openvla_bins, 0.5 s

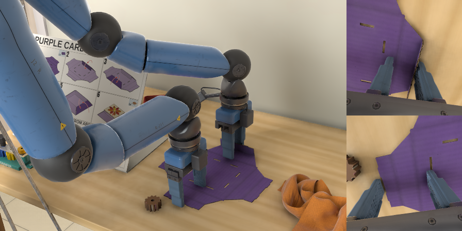R 36 170 1162, 8 87 48, 60 -43 67, 75. L 151 85 1288, 4 90 43, 61 -36 71, 38. Base. Camera 710, -7 -88 -47

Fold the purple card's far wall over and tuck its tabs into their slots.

128 128 128 128 128 128 203 119 118 110 118 125 135 91 128 128 128
